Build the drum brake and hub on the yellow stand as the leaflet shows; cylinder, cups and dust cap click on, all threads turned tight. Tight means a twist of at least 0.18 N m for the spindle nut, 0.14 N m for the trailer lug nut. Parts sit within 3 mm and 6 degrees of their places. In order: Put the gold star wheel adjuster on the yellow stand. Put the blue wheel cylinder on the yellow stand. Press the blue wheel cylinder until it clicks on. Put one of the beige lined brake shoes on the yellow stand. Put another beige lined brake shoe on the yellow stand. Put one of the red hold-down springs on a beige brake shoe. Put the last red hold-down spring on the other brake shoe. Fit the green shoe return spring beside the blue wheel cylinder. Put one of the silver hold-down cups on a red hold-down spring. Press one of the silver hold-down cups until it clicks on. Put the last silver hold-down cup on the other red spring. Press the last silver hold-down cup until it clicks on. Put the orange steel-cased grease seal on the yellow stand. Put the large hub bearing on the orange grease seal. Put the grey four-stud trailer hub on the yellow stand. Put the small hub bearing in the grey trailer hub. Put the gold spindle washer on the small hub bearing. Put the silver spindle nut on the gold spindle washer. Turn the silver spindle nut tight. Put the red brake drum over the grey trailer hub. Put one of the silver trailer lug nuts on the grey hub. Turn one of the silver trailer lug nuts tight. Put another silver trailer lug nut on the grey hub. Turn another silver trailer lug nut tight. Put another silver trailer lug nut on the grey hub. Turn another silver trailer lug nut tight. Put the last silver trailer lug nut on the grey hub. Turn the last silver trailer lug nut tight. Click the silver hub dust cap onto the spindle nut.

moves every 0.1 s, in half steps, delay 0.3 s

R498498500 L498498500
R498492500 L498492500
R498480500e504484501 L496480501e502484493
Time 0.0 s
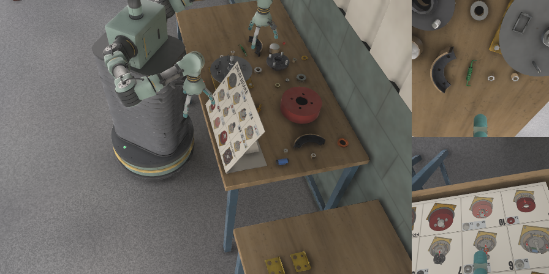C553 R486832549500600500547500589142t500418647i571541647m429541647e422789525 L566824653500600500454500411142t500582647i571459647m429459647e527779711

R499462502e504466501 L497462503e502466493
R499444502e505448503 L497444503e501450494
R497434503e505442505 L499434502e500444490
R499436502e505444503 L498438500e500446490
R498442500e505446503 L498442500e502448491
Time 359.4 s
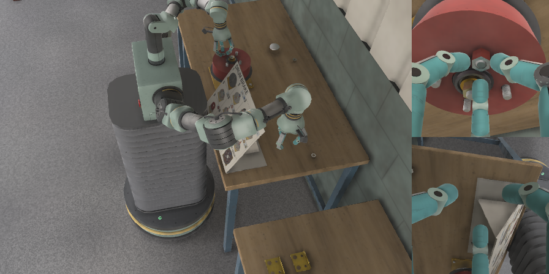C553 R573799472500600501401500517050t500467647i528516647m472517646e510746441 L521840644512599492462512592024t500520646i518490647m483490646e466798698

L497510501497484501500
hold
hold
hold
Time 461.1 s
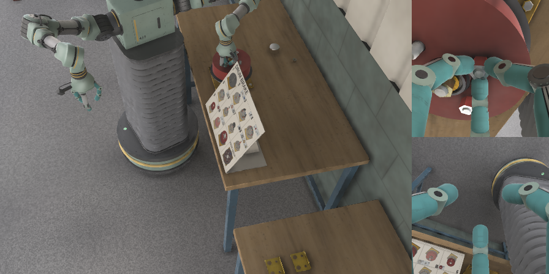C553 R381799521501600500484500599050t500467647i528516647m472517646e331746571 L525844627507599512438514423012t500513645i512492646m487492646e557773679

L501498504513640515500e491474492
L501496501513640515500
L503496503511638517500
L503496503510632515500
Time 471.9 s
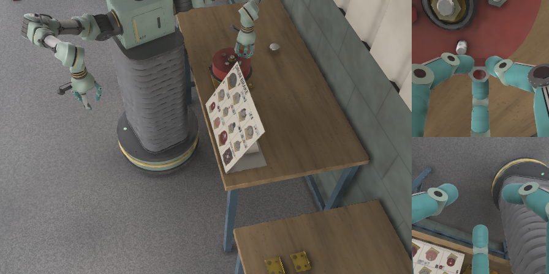C553 R381799521501600500484500599050t500467647i528516647m472517646e331746571 L545836633501600500518500598013t500514646i513492646m488493646e559784703

hold
Lm522512486
hold
hold
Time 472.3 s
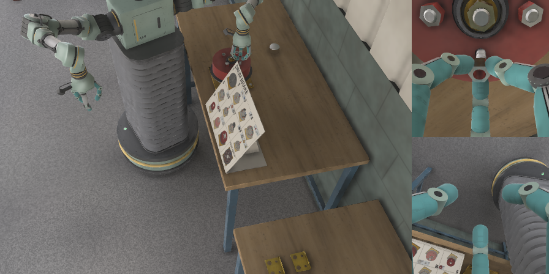C553 R381799521501600500484500599050t500467647i528516647m472517646e331746571 L541837631500600500504500600013t500514646i513492646m488493646e559784699

hold
L500500503
hold
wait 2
L501508501500498500500
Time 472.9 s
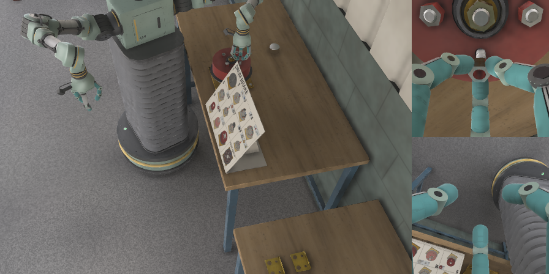C553 R381799521501600500484500599050t500467647i528516647m472517646e331746571 L541837631500600500504500600013t500514646i513492646m488493646e559784699

L501518501
L501528501501496501500
L500530503
L500524503
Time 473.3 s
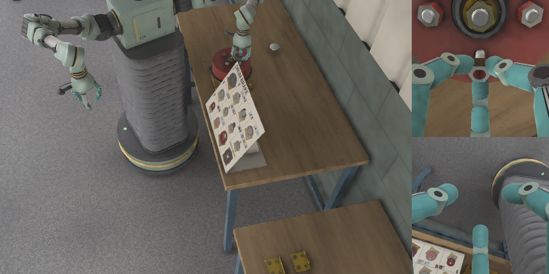C553 R381799521501600500484500599050t500467647i528516647m472517646e331746571 L542839631500600500504500600013t500514646i513492646m488493646e559784700

hold
hold
hold
L499498501500534500500
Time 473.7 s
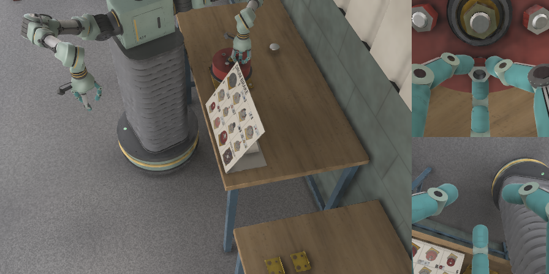C553 R381799521501600500484500599050t500467647i528516647m472517646e331746571 L542843631500600500502500600013t500514646i513492646m488493646e559786699

L499498501500572500500
L499498501500608500500
L499498501500626500500
L500498500500636500500
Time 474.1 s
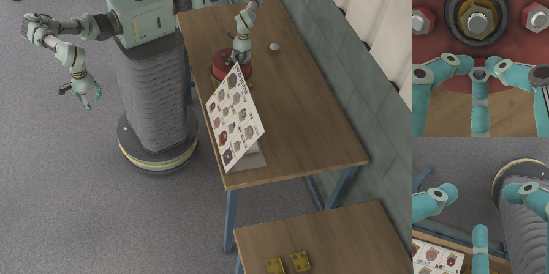C553 R381799521501600500484500599050t500467647i528516647m472517646e331746571 L542843631500600500519500598013t500514646i513492646m488493646e559786699

L499498501500640500500
L499498501500640500500e499484496
L499498501500642500500
L499498501500642500500
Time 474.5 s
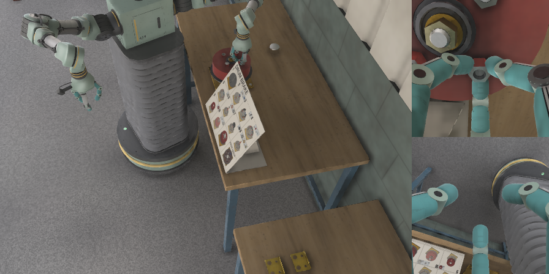C553 R381799521501600500484500599050t500467647i528516647m472517646e331746571 L542843631500600501576500565013t500514646i513492646m488493646e559785699

L499498501500642500500
L499498501500640500500
L499498501499640501500e499484499
L499498501500640500500i479514486m523511486
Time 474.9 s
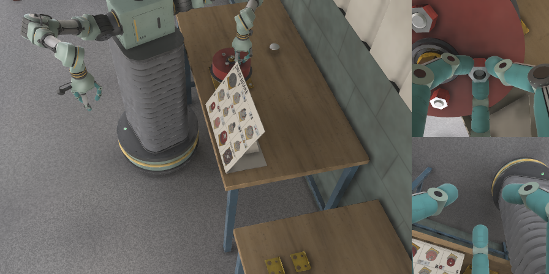C553 R381799521501600500484500599050t500467647i528516647m472517646e331746571 L542843631500600501597500477013t500514646i513492646m488493646e559782699

L499498501500642500500
L499498501500642500500
L500498503500642500500
L500498503500640500500
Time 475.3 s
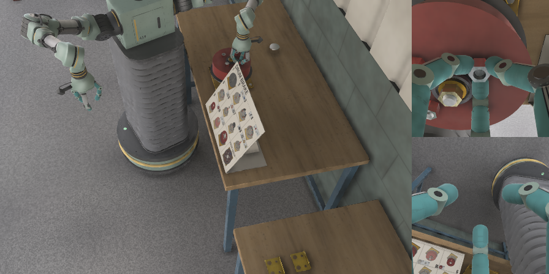C553 R381799521501600500484500599050t500467647i528516647m472517646e331746571 L542843631500600500557500418013t500514646i513492646m488493646e559781699

L500498503499640501500e497486497
L500498503499642501500
L500498503500642500500
L500498503500642500500
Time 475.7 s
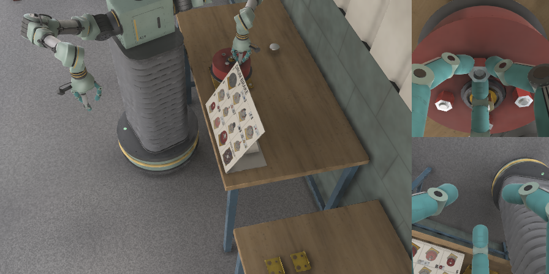C553 R381799521501600500484500599050t500467647i528516647m472517646e331746571 L541843631500600501467501405013t500514646i514493646m488493646e558778699

L500498503500640500500
L500498503500640500500e497484497
L500498503500642500500
L500498503500642500500
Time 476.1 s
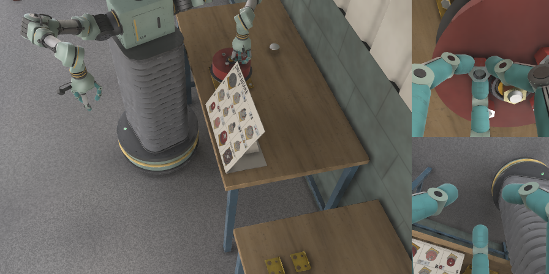C553 R381799521501600500484500599050t500467647i528516647m472517646e331746571 L542843631500600501408500461013t500514646i514493646m488493646e558776699

L501498501500642500500e500500497
L501498501500640500500
L501498501500632500500
L499498501500594500500i478512485m522512485
